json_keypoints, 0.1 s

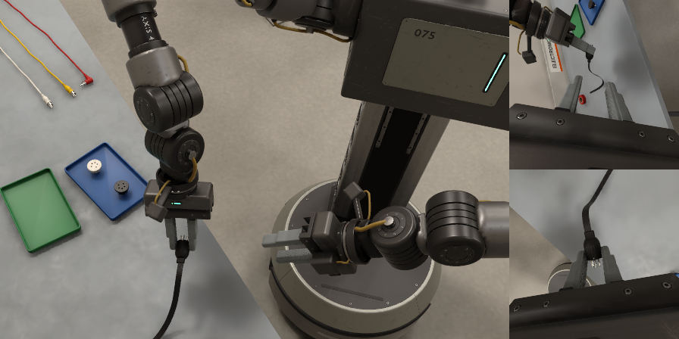R 493 -398 119, 34 13 -93, 15 -99 -8, 24. L 510 -230 208, 0 -83 -56, 5 56 -82, 38. Camera 970 -211 1095, -56 -8 -82, -22 97 5
{"right": {"points": [452.2, -413.5, 230.6, 489.5, -376.8, 120.4, 496.0, -419.8, 116.9]}, "left": {"points": [509.9, -130.8, 275.7, 511.4, -213.6, 184.2, 508.8, -246.1, 231.6]}}

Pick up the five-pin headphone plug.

{"right": {"points": [466.6, -400.6, 246.6, 503.1, -368.6, 136.4, 508.3, -387.8, 134.3]}, "left": {"points": [517.8, -144.1, 238.1, 522.0, -241.9, 163.0, 521.5, -265.4, 215.5]}}
